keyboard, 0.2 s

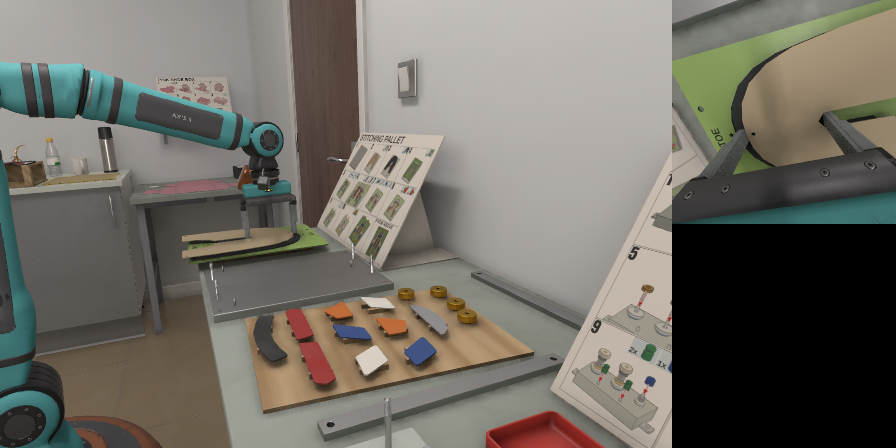R -173 267 1054, 2 100 1, -95 2 -33, 105. Camera 310, -1 24 97, 100 4 0

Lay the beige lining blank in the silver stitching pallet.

> d9 r22 s13 x4
